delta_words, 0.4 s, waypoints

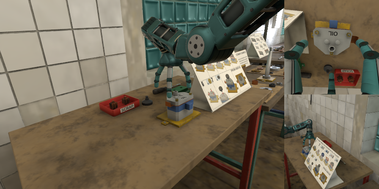R 105 224 682, 0 100 0, -97 -1 -26, 144, tips 0 -79 154, 70 40 153, -70 40 153. Base. Camera 346, -3 34 94, 100 8 0

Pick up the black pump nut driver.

R left 1 up 2 ccw 1 close 1t500505499i497498499m503498499 B500500500
